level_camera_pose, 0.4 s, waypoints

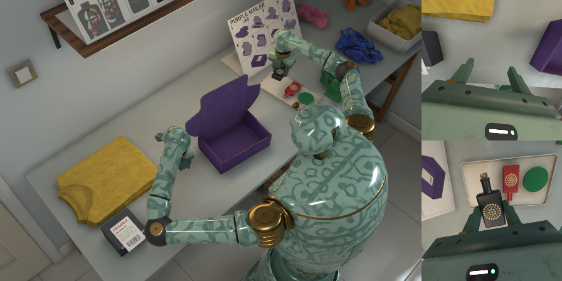R 319 1297 1363, 7 99 12, 84 0 -54, 47. L -118 1249 799, -5 100 7, 83 0 56, 75. Base. Camera 1422, 0 80 60, 100 0 0
R580824591507599512584500446047 L470812450495600507583500556075 B500500500

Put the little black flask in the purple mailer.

R583821554505599513596499471037 L471812450495600507583500556075
